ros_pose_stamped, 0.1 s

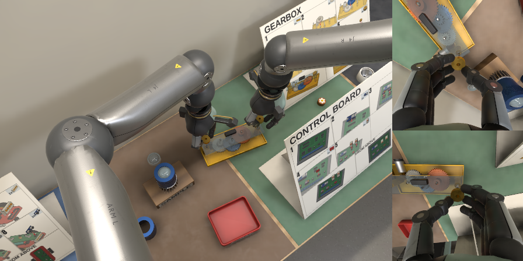R 575 -89 105, 0 1 -100, 21 -98 -1, 14, tips 0 -16 145, 23 14 146, 0 16 146, -23 10 145. L 571 91 106, 0 0 -100, -85 53 0, 11, tips 0 15 145, 23 -14 146, 0 -14 147, -23 -11 145. Base. Camera 157 172 961, 45 -7 -89, -25 -97 -5
right_pose: {position: {x: 0.5749, y: -0.0892, z: 0.1054}, orientation: {x: -0.994, y: -0.107, z: 0.000, w: 0.007}}
right_gripper: {position: 0.0144}
right_thumb: {thumb_x: 0.0000, thumb_y: -0.0164, thumb_z: 0.1446}
right_index: {index_x: 0.0230, index_y: 0.0141, index_z: 0.1463}
right_middle: {middle_x: 0.0000, middle_y: 0.0157, middle_z: 0.1461}
right_ring: {ring_x: -0.0230, ring_y: 0.0105, ring_z: 0.1450}
left_pose: {position: {x: 0.5713, y: 0.0910, z: 0.1058}, orientation: {x: 0.483, y: -0.876, z: 0.001, w: 0.002}}
left_gripper: {position: 0.0113}
left_thumb: {thumb_x: 0.0000, thumb_y: 0.0154, thumb_z: 0.1450}
left_index: {index_x: 0.0230, index_y: -0.0142, index_z: 0.1465}
left_middle: {middle_x: 0.0000, middle_y: -0.0135, middle_z: 0.1469}
left_ring: {ring_x: -0.0230, ring_y: -0.0108, ring_z: 0.1450}
base: {forward: 0.0000, left: 0.0000, turn_left: 0.000}

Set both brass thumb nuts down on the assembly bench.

right_pose: {position: {x: 0.5773, y: -0.1121, z: 0.1039}, orientation: {x: -0.999, y: -0.042, z: 0.000, w: 0.006}}
right_gripper: {position: 0.0005}
right_thumb: {thumb_x: 0.0000, thumb_y: -0.0115, thumb_z: 0.1431}
right_index: {index_x: 0.0230, index_y: 0.0108, index_z: 0.1451}
right_middle: {middle_x: 0.0000, middle_y: 0.0108, middle_z: 0.1443}
right_ring: {ring_x: -0.0230, ring_y: 0.0104, ring_z: 0.1454}
left_pose: {position: {x: 0.5866, y: 0.1123, z: 0.1056}, orientation: {x: 0.477, y: -0.879, z: -0.001, w: 0.001}}
left_gripper: {position: 0.0000}
left_thumb: {thumb_x: 0.0000, thumb_y: 0.0097, thumb_z: 0.1431}
left_index: {index_x: 0.0230, index_y: -0.0079, index_z: 0.1444}
left_middle: {middle_x: 0.0000, middle_y: -0.0087, middle_z: 0.1449}
left_ring: {ring_x: -0.0230, ring_y: -0.0113, ring_z: 0.1450}
base: {forward: 0.0000, left: 0.0001, turn_left: 0.000}
